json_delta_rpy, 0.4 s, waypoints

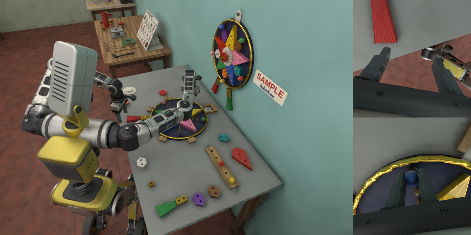R 592 -425 48, 16 -7 -99, -38 -93 0, 21. L 311 -60 94, 0 0 -100, -100 3 0, 70. Base. Camera -453 -521 900, 70 13 -70, 18 -98 0

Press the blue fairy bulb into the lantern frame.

{"right": {"position": {"x": 0.1, "y": -1.9, "z": -5.1}, "rotation": {"roll": 0.5, "pitch": 0.1, "yaw": -0.5}, "grip": 0.12}, "left": {"position": {"x": 0.0, "y": -0.1, "z": 0.1}, "rotation": {"roll": -0.1, "pitch": 0.0, "yaw": 0.2}}}
